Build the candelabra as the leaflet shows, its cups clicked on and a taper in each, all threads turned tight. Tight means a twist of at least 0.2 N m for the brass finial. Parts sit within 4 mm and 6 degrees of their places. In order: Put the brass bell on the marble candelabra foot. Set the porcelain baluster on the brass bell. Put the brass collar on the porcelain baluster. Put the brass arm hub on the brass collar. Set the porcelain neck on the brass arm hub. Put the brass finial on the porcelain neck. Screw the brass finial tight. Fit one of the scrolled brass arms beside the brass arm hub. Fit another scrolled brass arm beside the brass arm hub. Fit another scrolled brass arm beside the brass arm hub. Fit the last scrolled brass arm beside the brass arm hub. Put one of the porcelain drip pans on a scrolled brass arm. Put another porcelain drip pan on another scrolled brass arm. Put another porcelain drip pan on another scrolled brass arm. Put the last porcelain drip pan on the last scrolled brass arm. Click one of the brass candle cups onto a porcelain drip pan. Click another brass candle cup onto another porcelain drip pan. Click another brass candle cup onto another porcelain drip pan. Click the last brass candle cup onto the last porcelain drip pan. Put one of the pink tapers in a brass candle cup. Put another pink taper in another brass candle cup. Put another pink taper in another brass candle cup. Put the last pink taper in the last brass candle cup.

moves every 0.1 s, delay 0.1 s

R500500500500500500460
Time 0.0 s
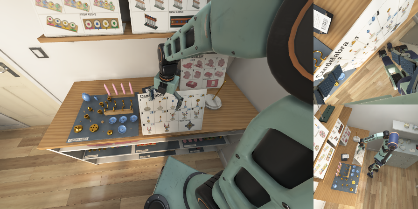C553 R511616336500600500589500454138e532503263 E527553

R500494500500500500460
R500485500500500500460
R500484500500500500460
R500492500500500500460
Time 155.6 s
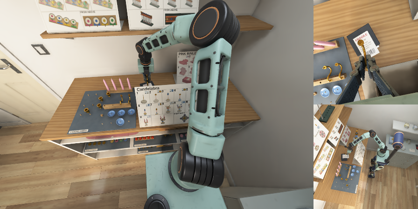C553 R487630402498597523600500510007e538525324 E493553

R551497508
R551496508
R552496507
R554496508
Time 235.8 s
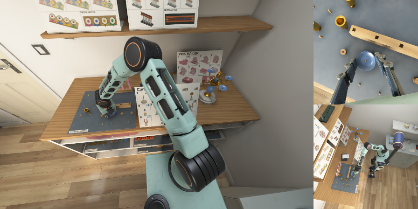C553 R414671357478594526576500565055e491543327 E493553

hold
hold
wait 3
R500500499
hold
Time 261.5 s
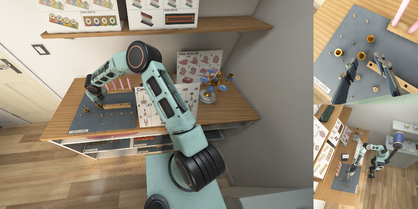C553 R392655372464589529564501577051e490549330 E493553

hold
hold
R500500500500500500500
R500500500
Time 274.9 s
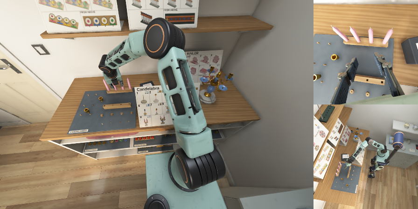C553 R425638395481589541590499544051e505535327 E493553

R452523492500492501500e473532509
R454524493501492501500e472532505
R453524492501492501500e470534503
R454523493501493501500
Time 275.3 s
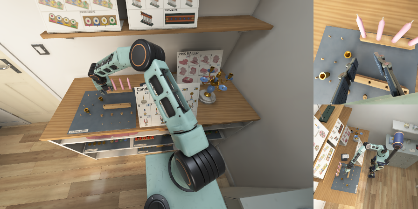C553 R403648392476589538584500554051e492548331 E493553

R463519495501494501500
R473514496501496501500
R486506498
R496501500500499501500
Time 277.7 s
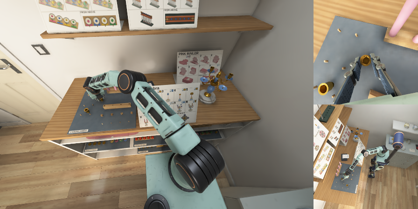C553 R383669392471588537579500562029e476573331 E493553

R501482500
R510472501500502500500
R522468503500504500500e520468504
R536471504500506500500e529463506
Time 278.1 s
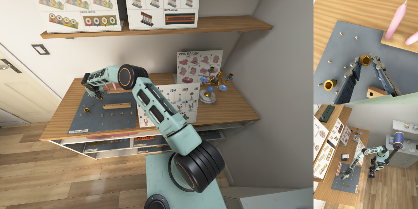C553 R386660393471588538580500560029e479567331 E493553

R546475505499507500500e532459503
R549477505499508500500e532461499
R550477506499508500500
R551477506500508500500
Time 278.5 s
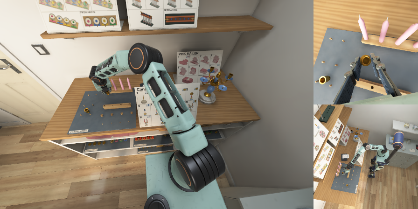C553 R406649394475588541586501551029e492549331 E493553

R551477506500509500500
R551477505499509499500
R550477505499508499500
R550477506499508500500e530476489
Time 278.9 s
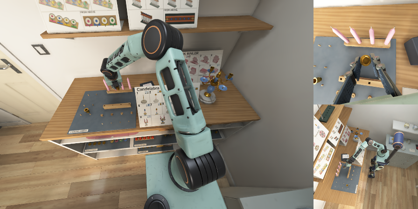C553 R429639397480588544592501540029e505534327 E493553

R550477506499509500500e530478488
R550477506500509499500e527479485
R550477505500508499500
R551477505500508500500
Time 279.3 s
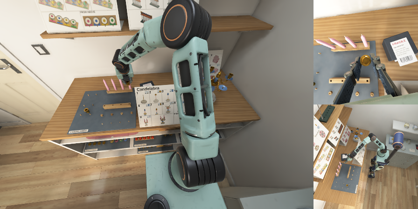C553 R451628399486588546596501528029e518523320 E493553

R551478506500509500500
R551479507500509500500
R551480506499508500500
R552481506499508500500
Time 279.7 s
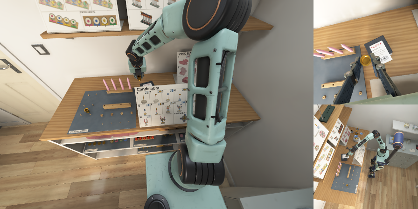C553 R473619401491587548599502515029e528515311 E493553

R552483506500509500500e520491484
R554485507500509499500
R554487506500508499500
R555488505500508500500
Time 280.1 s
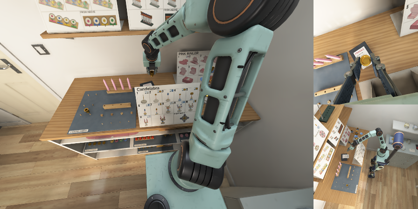C553 R497612404497588548600502502029e537510304 E493553

R554490503500509500500
R555492500500509500500
R554495496500509500500
R556497493501509500500e511495484
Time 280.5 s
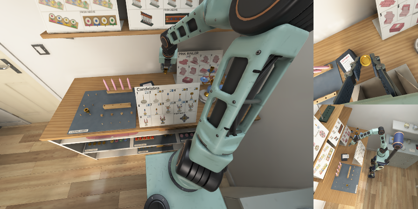C553 R521608404503588548599502489029e543508297 E493553

R554498490501508499500e510495484
R554501486500508499500
R553502484500509500500
R553502484500509500500
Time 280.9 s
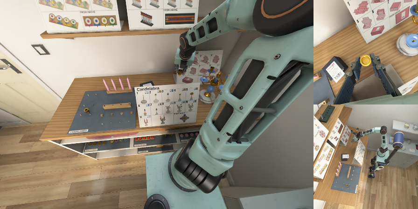C553 R545608399509587548597502477029e547505289 E493553

R553502484499508500500
R553503484500508500500
R553503484500509499500
R554503483500509499500
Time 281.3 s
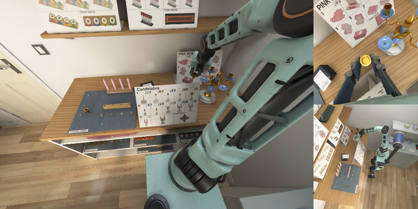C553 R568609392515587547594503465029e549504284 E493553

R554502483500508499500
R554502483500508500500e515502493
R553502484500509500500e517503495
R552503484500509500500
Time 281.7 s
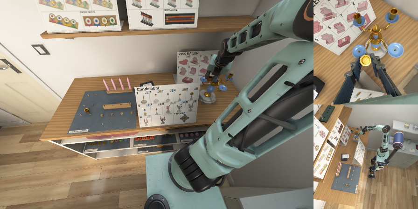C553 R591610384521587545588503453029e554505281 E493553

R551503484500508499500
R543502486501507499500
R531501490500505500500
R515500495
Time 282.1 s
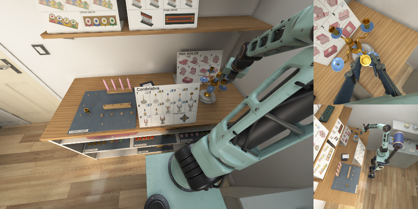C553 R611612378526587543582503444029e561506279 E493553

R505500498500501499500
hold
hold
R500507500
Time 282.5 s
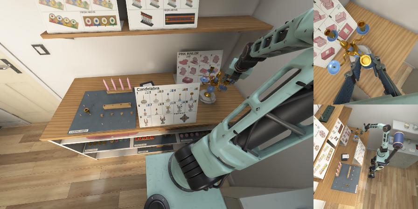C553 R614611377527587542582503442029e562507279 E493553

R500514500499500499500
R499514500
R499510500
R500508500
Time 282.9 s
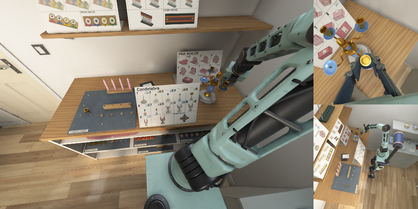C553 R614616377528587541582501442029e563508281 E493553

R500507500
hold
R499501500
R500500500
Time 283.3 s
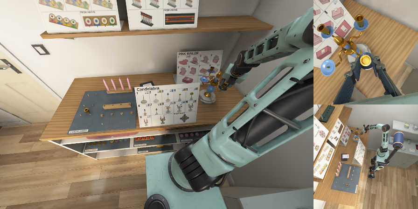C553 R614619377528587541582501442029e563508283 E493553

hold
hold
R500503500
R500506500
R499509500
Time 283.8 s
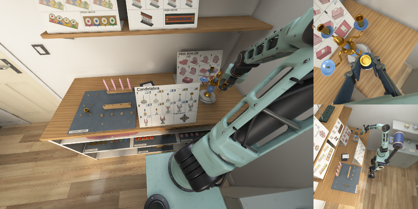C553 R614619377528587541582501442029e564508283 E493553

R499511501
R499513502
R499515502
hold
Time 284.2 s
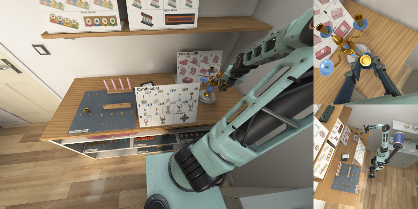C553 R614620377529586542582501442029e564508285 E493553

hold
hold
R499506502
R499502502
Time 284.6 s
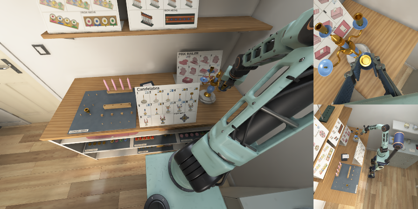C553 R614621377529586542582501442029e564509285 E493553

R499499502
R499497502499500501516
hold
R499498500501499500500
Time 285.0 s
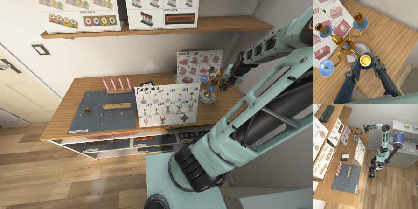C553 R614620377528587541581501442033e563509284 E493553

R500500499
R500500500
hold
hold
hold
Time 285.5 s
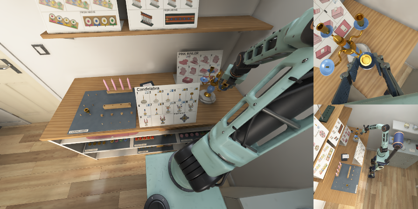C553 R614620377528587541582501443045e564508283 E493553

R495488495500500500506
R487476491499499501500
R471473495497497502500
R457479503496494503500
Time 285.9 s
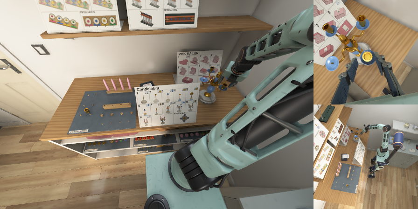C553 R610613375527587541583501444051e560506280 E493553

R449485510494492503500e487496496
R446488512493491503500
R447488513494491504500
R446488514494491504500
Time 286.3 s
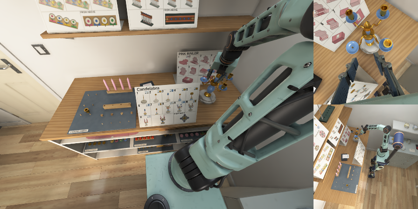C553 R588606379518591536589500454051e553504278 E493553

R447489513493491503500
R446489514493491503500
R447489514494491503500
R448489512494491503500
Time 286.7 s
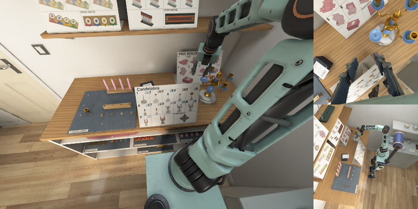C553 R564601385510595529594500466051e551504282 E493553

R447490511494491502500e504506519
R446492511495491502500
R446495509496491502500
R444496506497491501500
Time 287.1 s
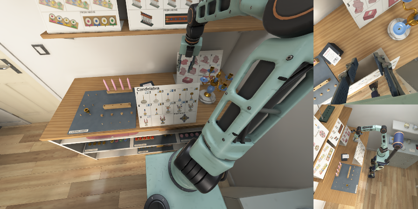C553 R541597390504598522598501479051e551506289 E493553

R444498504498490501500
R444501502499490501500
R446503500501490500500e491505513
R446506497502490500500e491504511
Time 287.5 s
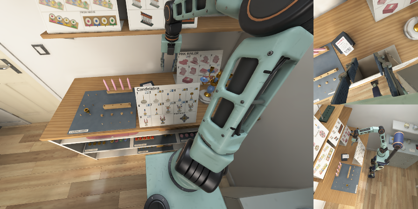C553 R516596391500598519600501494051e547509297 E493553

R446508495503490501500
R446510494504490501500
R446513491505490501500
R447514490506491501500
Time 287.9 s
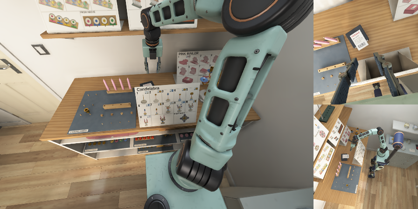C553 R492600389497597524600501509051e542510302 E493553

R449515488506491501500
R448517487506490502500e486503507
R449518488506490502500e486505509
R450518488505491502500e483505510
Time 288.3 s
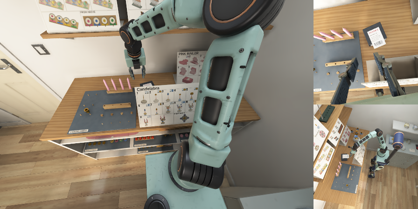C553 R469607384492595531597500523051e535510304 E493553

R449519487505491502500e480507511
R449520487505491502500
R450521488504491502500
R450521488503491502500
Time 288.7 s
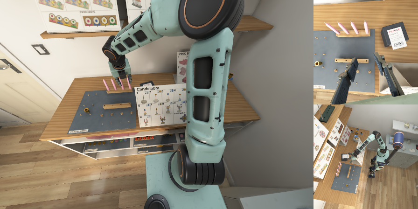C553 R447616379486592537593500536051e525514310 E493553

R450522488503491502500
R451523488503491502500
R452523488502492502500e472519514
R452524488502492502500e471522515
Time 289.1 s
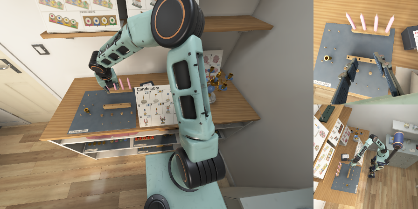C553 R425626374479590538587500549051e512520316 E493553

R452525488502492501500
R452525488501492501500
R452525489501492501500
R453525489501492501500
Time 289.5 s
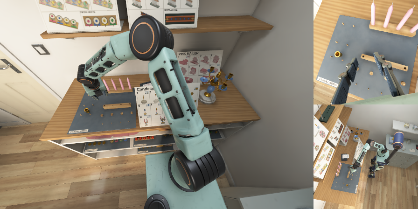C553 R404637368474589536581500559051e498531321 E493553

R453526489501492501500
R453526489501492501500
R453525489501492501500e470537503
R454524490501492501500
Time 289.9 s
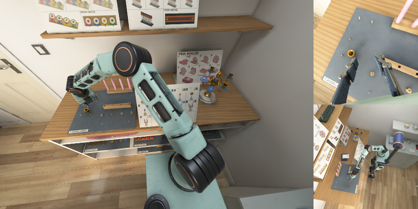C553 R383648363469589533573500568051e483545323 E493553

R463520492501494501500
R473515494501495501500
R486507498
hold
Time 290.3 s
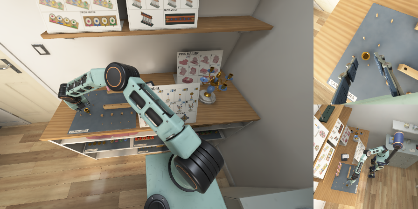C553 R368657360466589531567499575051e472560322 E493553

R500499501500500501500
hold
R500502501
R498510503
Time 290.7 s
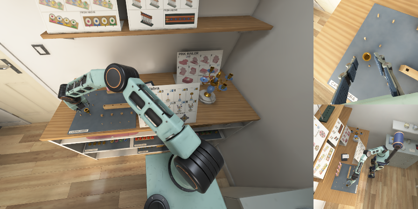C553 R367657360465588531567500575051e471561322 E493553

R497518505
R496521505
R496518505500500501500
R496516504
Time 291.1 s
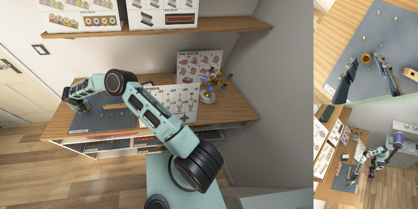C553 R366664362465589531567500575051e469566322 E493553

R497513503
R498508501
hold
hold
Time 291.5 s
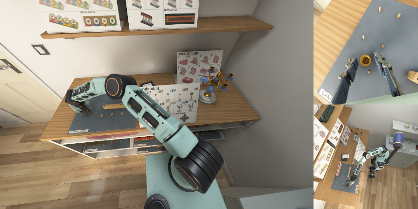C553 R365669363464588531566501575051e468571322 E493553

R501499500500500500468
hold
hold
hold
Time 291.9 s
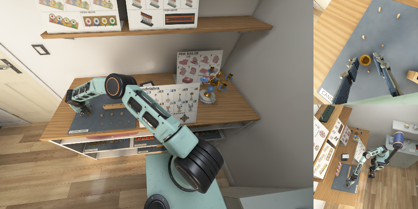C553 R365669363464588531566501575040e468570322 E493553

hold
hold
hold
hold
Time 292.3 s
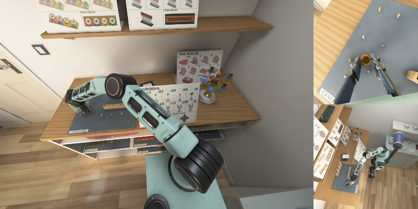C553 R365669363464588531566501575029e468570322 E493553

R499492501
R501482501
R511473503500502500500
R522470506500504500500e519470506
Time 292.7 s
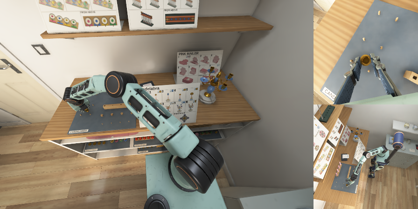C553 R366663363465588531567501574029e469568322 E493553

R535472510500506500500e527466509
R544477513500507499500
R549479515500508499500
R550479514499509499500
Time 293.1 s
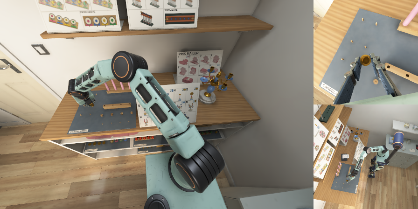C553 R382652368467588535573500568029e479552325 E493553

R551479515499509499500
R550479515500509499500
R550479515500509499500e532472496
R550479515500509499500
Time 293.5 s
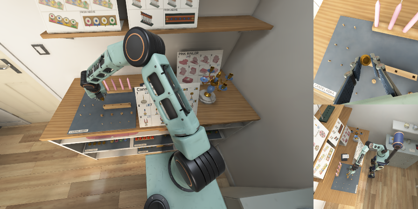C553 R405642374473588539582500557029e493537323 E493553

R550480515499508499500
R550479515499509499500
R549479515500509499500
R550479515500509499500
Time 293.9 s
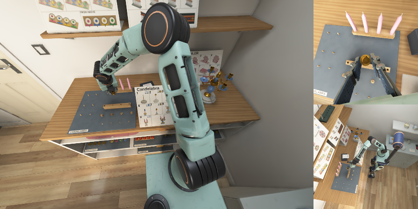C553 R426633380478588542589500546029e507525320 E493553

R550480514500508500500e529483488
R551480515500508499500e529484487
R552481514500509499500e526485485
R550482513500509499500
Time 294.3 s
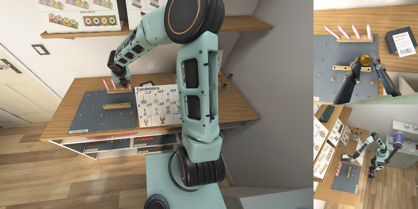C553 R449624386484588545594499535029e519517313 E493553

R551484513500509499500
R552485511500508499500
R554486511500508499500
R553488509500509500500
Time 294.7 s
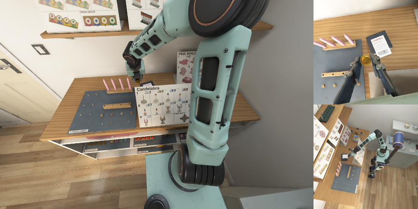C553 R472617391490588547597499523029e529511305 E493553

R554489509500509500500e518493485
R554491508500508499500
R556492508500509499500
R555495506500509499500
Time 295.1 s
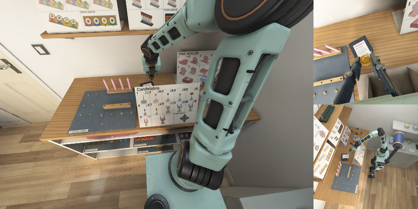C553 R496613395497588548600499510029e537507298 E493553

R556496505500509499500
R555497504500508499500
R555499503500508499500
R556500502500509499500e513499494
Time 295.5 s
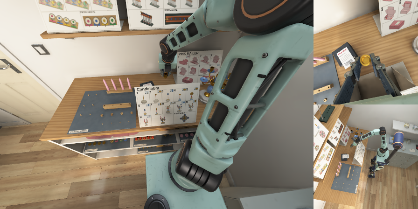C553 R520611397504588548600498497029e541505292 E493553

R556500502500509499500
R557500503500509499500
R556500503500509500500
R556500502500509500500
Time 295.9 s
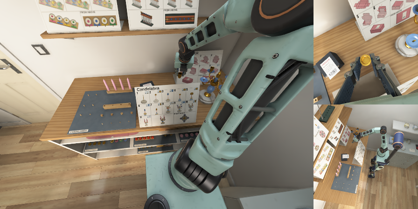C553 R545612398510588546599497483029e547506290 E493553

R556500502501508499500
R555500502500508499500
R556500502500509499500e519506503
R554500502500509499500
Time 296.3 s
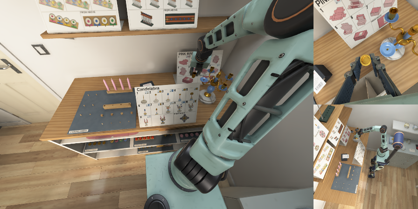C553 R569612398516588545596497471029e553507290 E493553

R545500501500507499500
R531499501500505499500
R517499501
hold
